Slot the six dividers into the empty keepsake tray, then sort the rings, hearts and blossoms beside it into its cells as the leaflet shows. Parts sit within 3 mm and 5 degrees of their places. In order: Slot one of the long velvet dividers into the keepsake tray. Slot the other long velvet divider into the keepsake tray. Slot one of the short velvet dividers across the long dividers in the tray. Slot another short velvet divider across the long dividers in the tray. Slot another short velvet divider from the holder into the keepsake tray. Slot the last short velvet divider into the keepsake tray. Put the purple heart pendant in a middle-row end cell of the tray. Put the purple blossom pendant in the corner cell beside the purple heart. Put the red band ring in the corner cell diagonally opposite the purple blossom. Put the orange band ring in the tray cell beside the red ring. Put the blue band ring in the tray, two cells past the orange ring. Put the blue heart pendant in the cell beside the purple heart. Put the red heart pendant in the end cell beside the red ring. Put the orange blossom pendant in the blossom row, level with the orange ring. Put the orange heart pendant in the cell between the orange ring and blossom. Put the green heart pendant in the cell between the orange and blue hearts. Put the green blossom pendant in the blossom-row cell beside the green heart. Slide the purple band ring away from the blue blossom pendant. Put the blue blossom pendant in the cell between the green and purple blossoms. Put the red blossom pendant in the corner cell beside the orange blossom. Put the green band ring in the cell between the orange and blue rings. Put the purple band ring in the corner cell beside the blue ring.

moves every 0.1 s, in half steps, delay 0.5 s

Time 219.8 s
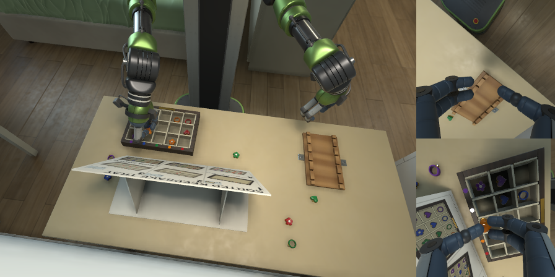C562 R460664346499600502527498596004t500489629i512511631m488511631e449596446 L594656359500600500590500545036t500527630i512474631m488474631e558596435

hold
hold
hold
hold
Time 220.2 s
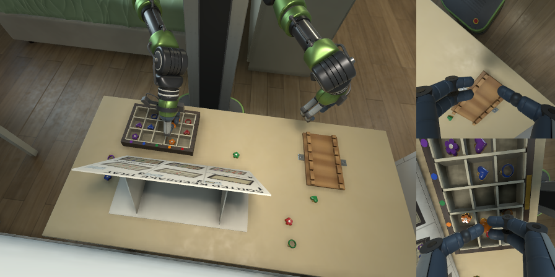C562 R475671354499600503515497599004t500489629i512511631m488511631e446596448 L594656359500600500590500544036t500527630i512474631m488474631e558596435

hold
R500508500
R500514500
R500514500
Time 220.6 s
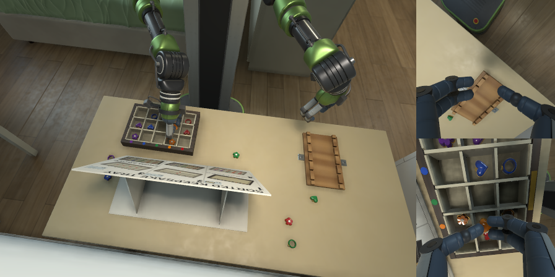C562 R476673354500600503514497599004t500489629i512511630m488510631e446596447 L594656359500600500590500545036t500527630i512474631m488474631e558596435

hold
hold
hold
Rt500502499i500497499m500497498 Lt500497500i500503500m500503500
Rt500501500i500499500m500499500 Lt500497499i500502499m500502499
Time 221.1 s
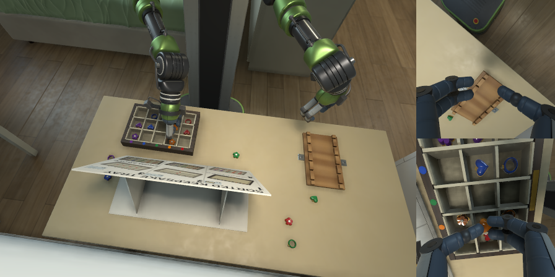C562 R476674354500600503514497599004t500489629i512511630m488510631e447596447 L594656359500600500590500545036t500527630i512474631m488474631e558596435

Rt500499500i500501500m500501500 Lt500497500i500503500m500502500
Rt500498500i500503500m500502500 Lt500498499i500502499m500502499
Rt500496500i500504500m500504500 Lt500500501i500501500m500501500
Rt500491500i500508500m500509500 Lt500500501
Rt500486500i500513500m500514500 Lt500500501
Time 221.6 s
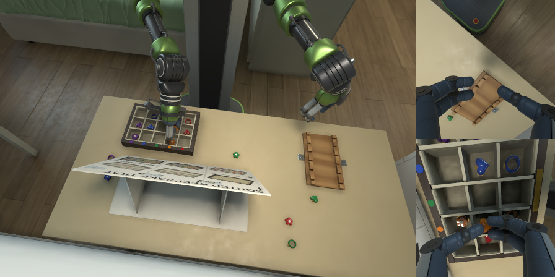C562 R476676354500600503514497599004t500489629i512511631m488510631e447596446 L594656359500600500590500545035t500527630i512474631m488475631e558596435

hold
Rt500491501 Lt500500499
R499500502t500493501
R499498502t500497501 L500500498
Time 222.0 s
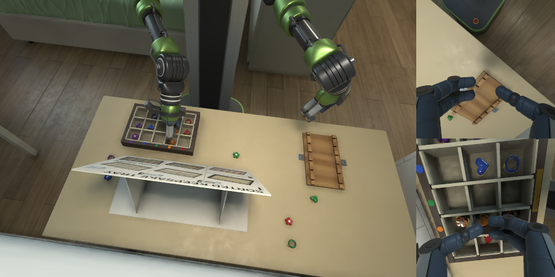C562 R476676354500600503514497599008t500487629i512513631m488512631e447596446 L594656359500600500590500545030t500524629i512477630m488477630e558596435

R499480502t500499500 L499500480500502500500
R493458504500506500500t500501500 L501500452500506500500
R470436511500526500500 L501500416500510500500
R443426522500548500500 L501500385500512500500
